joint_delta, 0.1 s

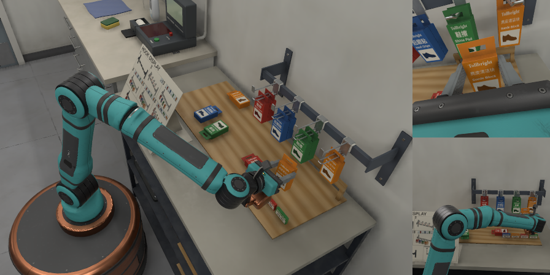R joints 71 13 98 89 60 70, 507 -709 189, 97 -15 -19, -15 -99 3, 57. Base. Camera -208 -1056 1031, 51 51 -69, 72 -69 3

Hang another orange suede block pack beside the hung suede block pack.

R506533451565477496492 B500500500
